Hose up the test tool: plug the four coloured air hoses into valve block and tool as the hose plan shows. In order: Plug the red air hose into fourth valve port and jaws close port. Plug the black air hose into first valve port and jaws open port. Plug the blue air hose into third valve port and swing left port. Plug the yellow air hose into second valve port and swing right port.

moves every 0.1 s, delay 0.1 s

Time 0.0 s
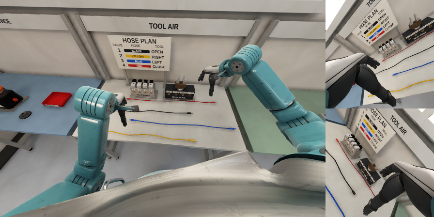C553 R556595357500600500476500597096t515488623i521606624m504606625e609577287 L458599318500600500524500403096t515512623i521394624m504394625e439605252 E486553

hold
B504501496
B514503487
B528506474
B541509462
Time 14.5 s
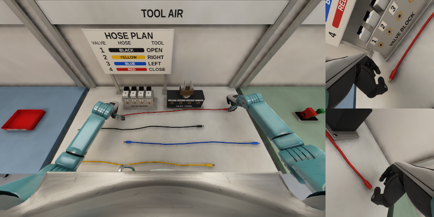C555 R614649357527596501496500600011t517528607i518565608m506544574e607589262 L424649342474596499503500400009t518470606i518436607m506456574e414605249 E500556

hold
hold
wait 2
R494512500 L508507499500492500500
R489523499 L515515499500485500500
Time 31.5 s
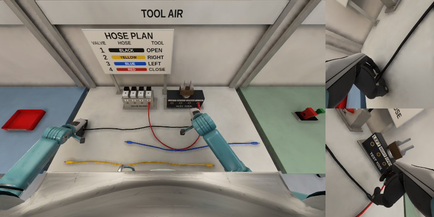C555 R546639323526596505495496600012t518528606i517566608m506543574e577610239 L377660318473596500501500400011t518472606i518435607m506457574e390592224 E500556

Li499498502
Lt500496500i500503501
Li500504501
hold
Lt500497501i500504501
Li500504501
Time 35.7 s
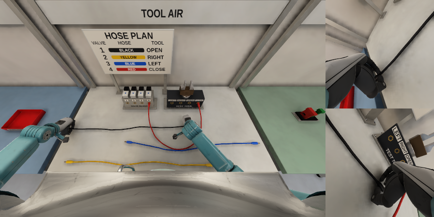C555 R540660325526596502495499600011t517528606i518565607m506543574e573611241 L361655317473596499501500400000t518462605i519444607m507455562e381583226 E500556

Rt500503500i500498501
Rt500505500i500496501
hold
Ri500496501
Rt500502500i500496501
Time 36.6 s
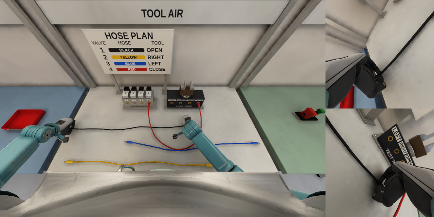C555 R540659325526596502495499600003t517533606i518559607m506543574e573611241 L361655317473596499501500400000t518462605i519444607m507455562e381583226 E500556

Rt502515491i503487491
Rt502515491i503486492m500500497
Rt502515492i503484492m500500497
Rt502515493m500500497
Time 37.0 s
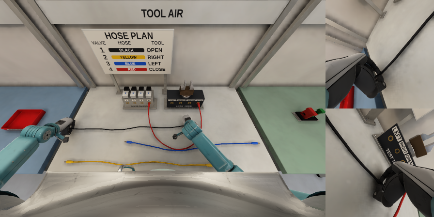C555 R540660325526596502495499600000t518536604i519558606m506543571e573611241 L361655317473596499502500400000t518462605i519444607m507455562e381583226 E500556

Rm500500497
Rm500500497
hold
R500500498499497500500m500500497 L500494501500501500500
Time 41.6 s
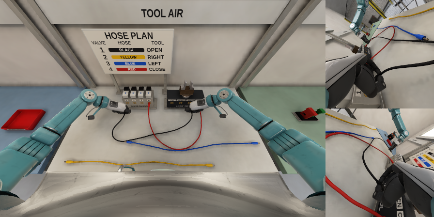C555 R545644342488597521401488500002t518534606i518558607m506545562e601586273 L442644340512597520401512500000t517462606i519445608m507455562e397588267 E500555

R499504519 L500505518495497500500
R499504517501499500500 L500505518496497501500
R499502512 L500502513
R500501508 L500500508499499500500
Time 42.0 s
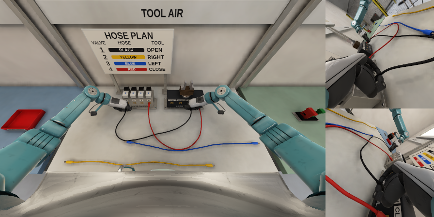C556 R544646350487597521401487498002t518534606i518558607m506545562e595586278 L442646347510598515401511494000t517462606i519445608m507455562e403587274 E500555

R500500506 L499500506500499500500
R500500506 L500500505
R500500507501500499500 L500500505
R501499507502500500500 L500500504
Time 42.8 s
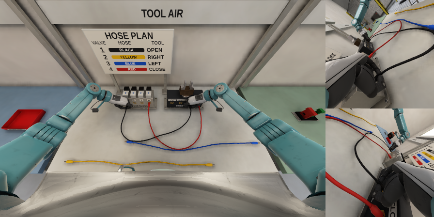C555 R545646355488596526401488498002t519535605i518558607m506545562e593585281 L442646351510598515401511494000t518462606i519445608m507455562e405586278 E500556

R502499511503501500500t500514494i503486491 L499499506t502487493i503514491
R503498513503501500500t500515492i503484489 L501499506t501485492i501515490
R502498515504501500500i502484489 L500499507t502484491i504516489
R503497516t500515491i502485490 L499499508t502483490i504517488
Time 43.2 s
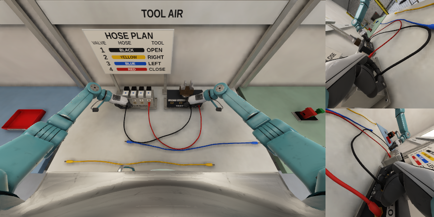C555 R545646357488595528401488497001t520536605i520558607m506545562e592586282 L442646351510598515401511494000t518462605i519445608m507455563e406586279 E500556

R503497514 L500499508
R503496513502502500500
hold
hold
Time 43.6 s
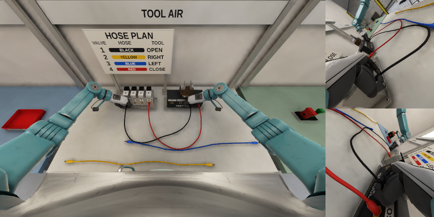C555 R545646358488594531401489497000t522537604i518558607m506545562e592586282 L442646352510598515401511494000t518462605i519446608m507455563e406585280 E500556

hold
hold
hold
hold
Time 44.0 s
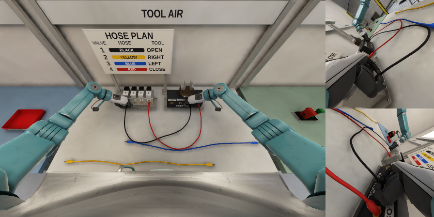C555 R545646358488594531401489497000t522537604i518558607m506545562e592586282 L442646352510598515401511494000t518462605i519446608m507455563e406585280 E500556

hold
L500500506
R504497513 L500500508
R504496514 L500500511
R504496515 L500499514
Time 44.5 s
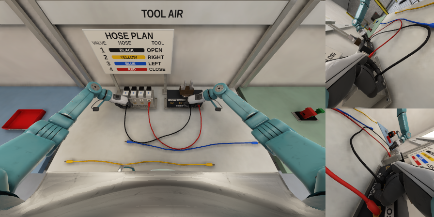C555 R545646358488594531401489497000t522537603i518558607m506545562e592586282 L442646353510598514401511494000t518462605i519446608m507455563e407585281 E500556

R504496516 L499498516
L499497517
L499498517
R500502503499500500500 L500501503500500500500
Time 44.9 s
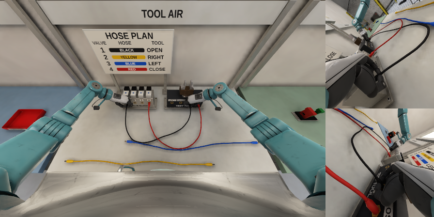C555 R545646359488594531401489496000t522537604i518559607m506545562e591586283 L442646354510599514401511494000t518462605i519446607m507455563e409584283 E500555

L499501503
hold
L499501504500499500500
R501501505
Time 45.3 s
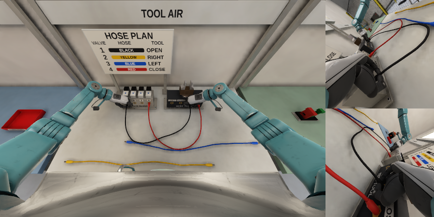C555 R544646358488594531401489496000t521537604i518558607m506545562e591586282 L442646353510598514401511494000t518462605i519446607m507455563e408585281 E500556

Rt499508497i502491496 Lt502485492i503515490
R501501504500501500500t500501500i500499500 L500501503t501493496i502506495m500501504
R501501503t500499500i500501500 Lt500504501i499495499m500502507
R501501502t500498500 L500501501t499509503i498491500m500501507
Rt500498500i500501500 Lt499510504i497491501m500500506
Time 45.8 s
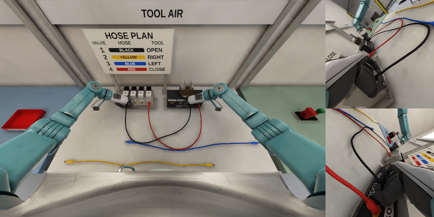C555 R545646358488594531401489496003t521535604i518560607m506545562e592586281 L442646353510598514401511494001t518465605i519441607m507457569e407585280 E500556

Rt500497501i500502500 Lt499508503i498492501m500500505
Rt500497501 Lt500502499i500497500m500500502
Rt500498500i500502499 Li500501500m500500502
Rt500500499 Li500502500
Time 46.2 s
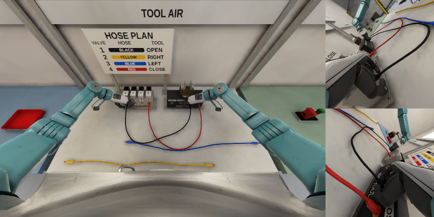C555 R545646358488594531401489496007t521532605i518562607m506545562e592586281 L442646353510598514401511494011t518471607i518435608m507456573e407585280 E500556

Lt500499500i500501500
hold
R500501501i500499500
R500500499499502500500 L500500502504501500500
R500499497499503500500 L500499503510502500500
R500499496500503501500 L499499504512502500500
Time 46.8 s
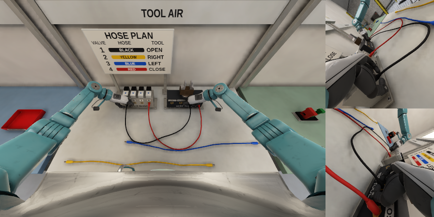C556 R544646357489594531401489498006t521533604i518562606m506545562e593586280 L442646354511597520401512496009t518470607i518436608m507456574e406586278 E500556

R500499495500503501500 L499499504512502500500
Rt499499501i500501501m500499503 L500499503508501500500
Rt497498502m500498507
Ri499502501m500499508
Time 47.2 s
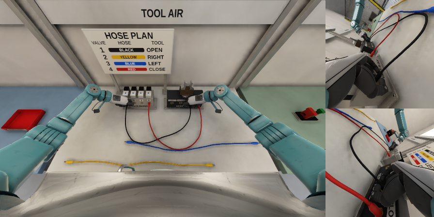C555 R545646356489594531401488501006t521532604i518563607m506545564e594587278 L442646355511594531401512499009t518470607i518436608m507456574e405587275 E500556

Rm500499507
Rt499499501m500500505
Rt499504501i501495500m500500504 Lt500496500i501505500
hold
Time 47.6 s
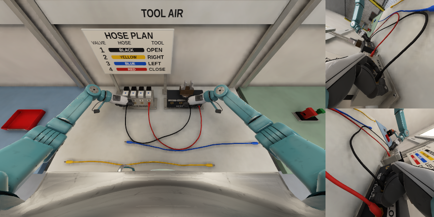C555 R545646356489594531401488501007t518531606i518563608m506543573e594587278 L442646355511594531401512499008t518470607i518436608m507456574e405588275 E500556

Li501505500
Rt500502500i499500500 Lt500497500i500505500
Rt500500499i500497499 Li499500500
Rt501507495i502490495m500500498 Lt500500498i500503498
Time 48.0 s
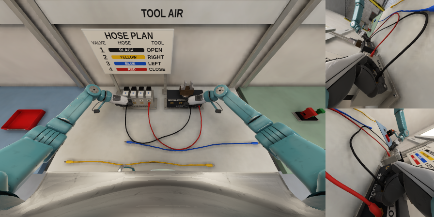C555 R544646356489594531401488501003t518534606i518561608m506543574e594587278 L442646355511594531401512499003t518466607i518441609m507456574e405587275 E500556

Rt502514491i504484490m500500497 Lt501493494i502509494m500500498
Rt502516490i503483489m500500497 Lt502486491i504516490m500500497
R500499499t502517491i504483490m500500497 Lt502484490i504517489m500500497
Rm500500497 Lt502484492i504518490m500500497
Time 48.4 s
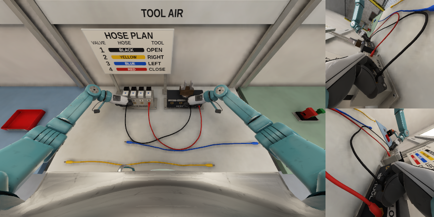C556 R544646355489594531401488501000t518536605i519558607m507544570e594587278 L442646355511594531401512499000t518465605i519443607m507456571e405588275 E500556

Rm500500497 Lt502483491m500500497
Ri504483489m500500497 Lm500500497
Li504517489m500500497
Rm500500497
R501499501 Lm500500497
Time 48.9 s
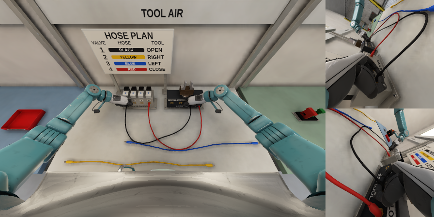C556 R544646356489594531401488500000t517536605i518558608m507544566e594587278 L442646355511594531401512499000t518464605i518443608m507456567e405588275 E500556

R501499503m500500497
R501498505 Lm500500497
R502498507
R502498509m500501499
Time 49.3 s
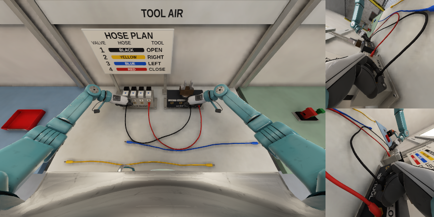C555 R544646356488595530401488500000t518536605i518558607m507544564e594587279 L442646356511594531401512499000t517464605i518443608m507456564e405588275 E500556

R503498511 Lm500499499
R503497513
R504497514
L500500500
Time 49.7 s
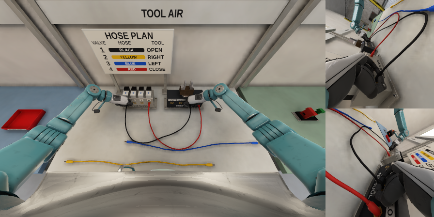C555 R544646358488595530401488499000t520536604i518558607m507545563e592586281 L442646356511594531401512499000t517464605i518443608m507455563e405588276 E500556

R504497513
R500501501500500500500 L500501501
hold
hold
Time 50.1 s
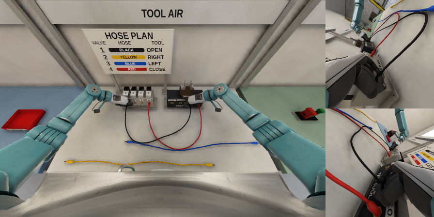C555 R544646357488594530401488499000t520536604i518558607m507545563e593586280 L442646356511594531401512499000t517464605i518443608m507455563e405587275 E500555

R500501503 L500500501
hold
hold
R500501501 L500500499
R500501500 L500500498
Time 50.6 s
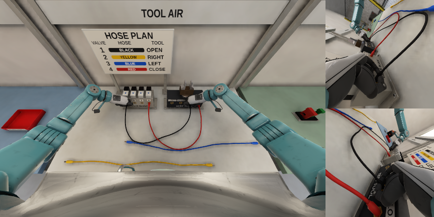C555 R544646357488595530401488499000t520536604i518558607m507545563e593586280 L442646355511594531401512499000t517464605i518443608m507455563e405588275 E500556

R500501498 L500500497
L500500496
R500501498
Lt503484491i504518488
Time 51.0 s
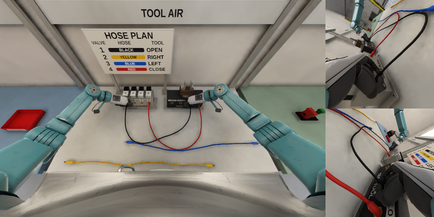C556 R544646356488595530401488499000t519536604i518558607m507545563e593587279 L442646355511594531401512499000t517464605i518443608m507455563e404588274 E500556

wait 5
R500501501t501508496i502490495 L500500499t502492496i502510494
R500501503t501500500i500499500 L500500501t501500500i500501500
R500501503t500499500i500501500 L500500502t500501500i500499500
R500499503t499499500i500501500 L500499501t500501500i500499500
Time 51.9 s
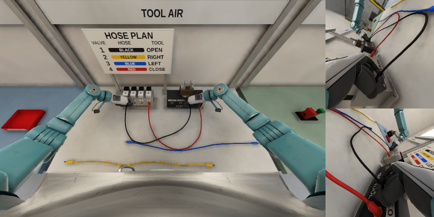C555 R544646357488595530401488499001t520535605i518559608m507545563e592586280 L442646356511594531401512499002t517466606i518442608m507455563e405587276 E500556

R500489500500501500500t499498501i500501500 L500490499500499500500t499502500i500499499
R503478496500503500500t499497502i500502500 L500481495500497500500t500503499i500498499
R514477488499508500500t499493501i499506499m500500503 L501478487500492500500t499507500i499493499m500501504
R526483479499514500500t499495501i499505500m500499506 L503482479499487500500t500504500i499494500m500502507
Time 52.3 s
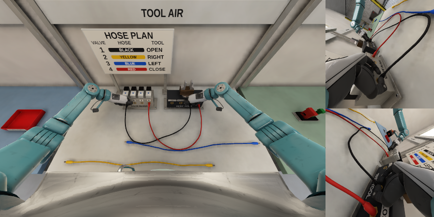C556 R547639355490595530401488505007t519532606i518562608m507545564e599585276 L442639353509594532401511493008t517469605i518438607m507455564e400587271 E500555

R534490476499517499500t499497500m500500506 L504489475499484500500m500502508
R537496476498518499500m500500506 L504495475499483499500m499500506
R537499477498519500500m500500506 L504499476499483499500m499499504
R538499477499519500500 L504500476500483499500m500499503
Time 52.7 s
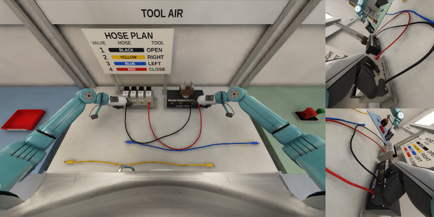C556 R562637345499596529405490531011t518529606i517565608m507544571e614582261 L443636343501595532405511469011t517472606i517434608m506457572e392588257 E500556

R538499477499518499500 L504500476500484500500
R538499476498518499500 L504500476499484500500t500500501
R537500477498518500500 L504501477499483499500
R537501477498519500500 L504502477499483499500
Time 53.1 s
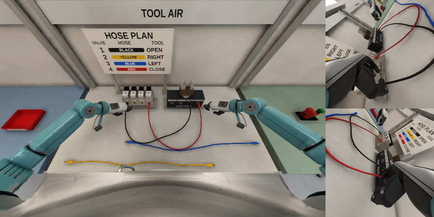C556 R579636335508596527417491555011t518529606i517565608m507544574e625574247 L445637332494595531416512448011t517472606i517434608m507456574e390591246 E500556

R537502477498519499500 L504503477499483500500
R537504477499518499500 L503505478499483500500
R537506477499518499500 L503506478499483500500
R537507477498519499500 L503507478499483500500
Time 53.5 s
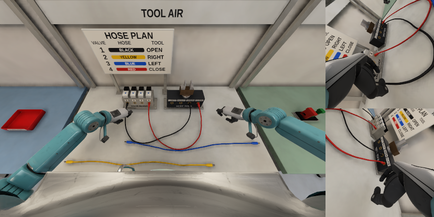C555 R595638325515596522434493575011t518529606i517565608m507544574e631565237 L446638323488595527431511428011t517472607i517434608m507456574e395597233 E500556

R536508477498519499500 L503508478500483500500
R537510477498519499500 L503509478500484501500
R537511477498519499500 L503510479499484501500
R537512476498519499500 L503510479499483500500
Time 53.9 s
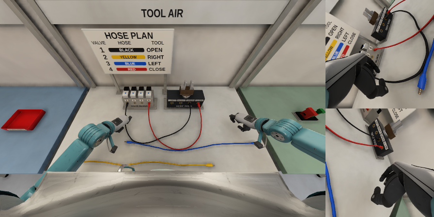C555 R609641316520597515454496589011t518529606i517565608m507544574e632561227 L447641314482596523448511415011t517472607i517434608m507456574e407603220 E500556

R537512476498519499500 L503510479499483500500
R537511476498519499500 L503510479499483501500
R536511476498519499500 L503510479499483501500
R535511477499518499500 L503509479500484500500
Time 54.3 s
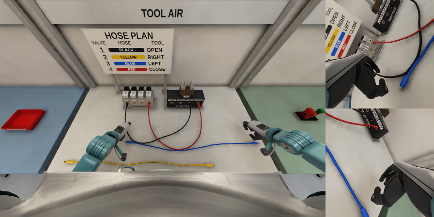C555 R626646304524597505484499599011t518529606i517565608m507544574e629565216 L448646304477596516474509404011t517472607i517434608m507456574e422605208 E500556

R530509481499515499500 L502508482500487500500e525498480
R522507486499511499500 L501506487500490500500e514498488
R512504493499506499500 L501504494e507499495
L501501498500498500500e503499499
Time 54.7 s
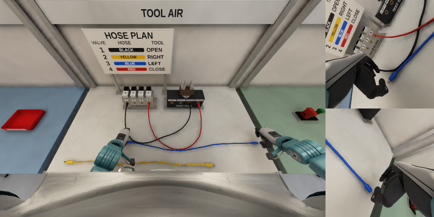C555 R636649298526597500500500600011t518529606i517565608m507544574e626568210 L449649298475596512488510401011t517472607i517434608m507456574e429604201 E500556

hold
L500500500
hold
hold
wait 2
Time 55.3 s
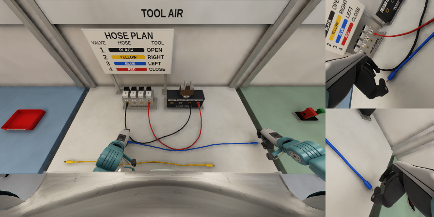C555 R636649298526597500501500600011t518529606i517565608m507544574e626568210 L449649298475596512489509401011t517472607i517434608m507456574e429604201 E500556

L500500501
hold
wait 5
R494511500 L507511498e495501504
R488522500 L513522497e491502508
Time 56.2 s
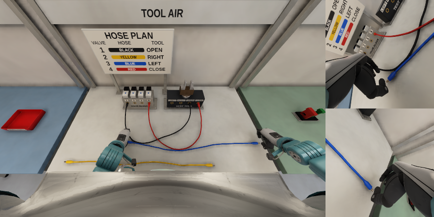C555 R636649298526597500500500600011t518529606i517565608m507544574e625570210 L449649298475596512489510401011t517472607i517434608m507456574e428605202 E500555

R489523500 L511523498e491502509
R494517500 L505517499499501500500e493501507
R498513500 L502513499e496500504
R500510500 L500510500500500500500e499500502
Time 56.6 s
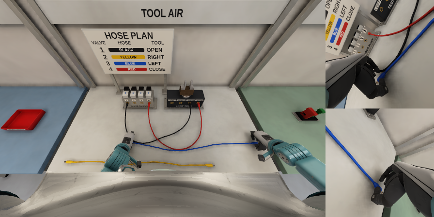C556 R632658298526597500501500600011t518529606i517565608m507544574e621576211 L453658298475596512488509401011t517472607i517434608m507456574e426605205 E500556

R500506500 L500506500
hold
Lt501500500
Ri500501501
Li500500502
Rt500505500i500496501 Lt500495500i500504501
hold
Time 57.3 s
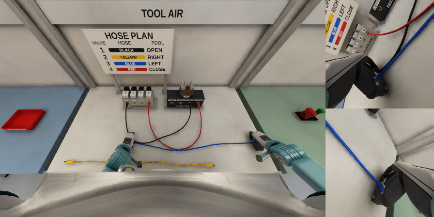C555 R633660299526597500500499600011t518529606i518565607m507544574e621577212 L453659298475596512488510401011t517472606i518435607m507456574e426605205 E500556

Lt500496500i500504501
Ri500496501 Lt501498500i500499501
Ri500496501
Rt500502500 Lt500498500
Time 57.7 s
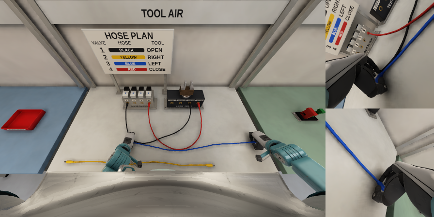C555 R632659299526597501500499600004t518533606i518560607m507544574e621577212 L453659298475596513488510401005t518467607i518436607m507456574e426605205 E500556

Rt500501499i500498499 Lt500498500
Rt501508496i501493496m500500498 Lt500498500i500499501
Rt502514492i503487492m500500497 Lt500498500
Rt502515491i503486492m500500497
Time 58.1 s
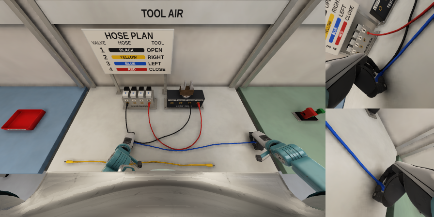C555 R632660299526597501500499600001t518535605i519559606m507544572e621577212 L453659298475596513489510401004t518465607i518435607m507456574e426605205 E500556

Rt502515492i503484492m500500497 L500504498
Rm500500497 Lt500499500
Rt502514493m500500497
Rm500500497 Lt500499500i500499501
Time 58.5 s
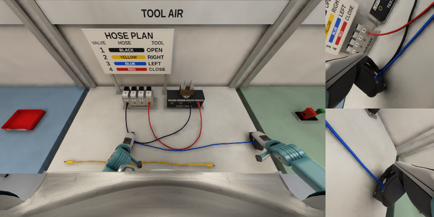C555 R632659299526597501500499600000t518536604i519558607m507544569e621577212 L453659298475596513488510401003t518463607i518435607m507456574e426605205 E500556

Lt500501499i500501500
Rm500500497 Lt500496496i501507498m500500498
Lt501490493i502512495m500500497
Rm500500497 Lt502486491i503516493m500500497
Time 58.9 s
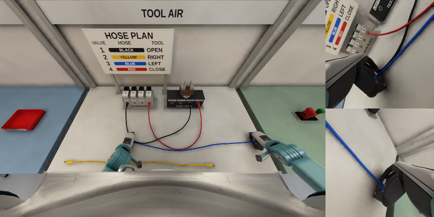C555 R632659299526597501500499600000t518536605i519558607m507544565e621577211 L453659298475596513488510401000t518462604i518437606m507456572e426605205 E500556

Lm500500497
Lm500500497
Ri503484491m500501499 Lt502486492m500500497
Li503515493m500500497
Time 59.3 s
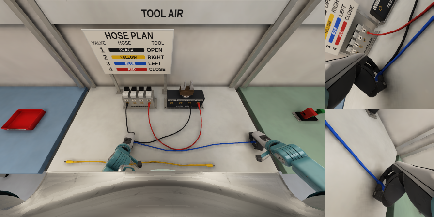C555 R632659299526597501500499600000t518536605i519558607m507544563e621577211 L453659298475596513488510401000t519462605i518437606m507456568e426605205 E500556

Lt501486491m500500497
hold
Li502515493m500500497
R501501498 L501502498499501500500
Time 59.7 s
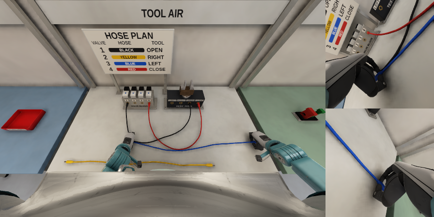C555 R632659299526597501500499600000t518536605i518558607m507545563e621577211 L453659298475596513489510401000t519461605i519437606m507456565e426605205 E500556

R501492502499499500500 L501494499499504500500
R499479508499497500500 L500483501499507500500t501486491m500499498
R489468518500492500500t501511495i502487492 L501472507499511500500
R478465525501488501500t501506498i502491495m500501499 L502469511499514500500
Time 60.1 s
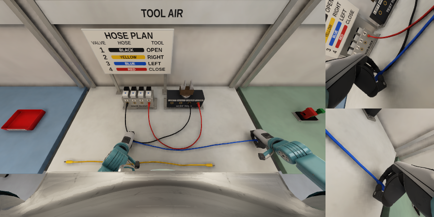C555 R629650304526597502492500600000t517536605i523558607m507545563e625572214 L453651300477596514476509403000t519461605i518438607m507455563e420605207 E500556

R470469529500484502500t501504499i500493496 L503475514500516499500
R464473530500482502500t502505498 L504483516500517499500
R461475530501482502500 L505488518499517499500
R459477528501482502500t501508496i500492495 L506490518499516499500
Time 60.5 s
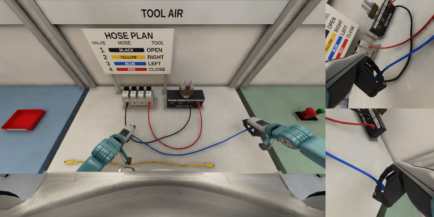C555 R616640315523597508471499596002t518534606i520558607m507546562e632562225 L455644306481596519456509410000t519461605i518438607m507455562e409604218 E500556

R457480524500481502500t502509495i501491494m500499501 L506491518500516499500
R454484521500480502500t502511494i502489493 L506491518500516499500
R451490517501481503500t502513494i503488493 L505491518499516499500
R448494513501481503500t501512494 L505491518499517499500
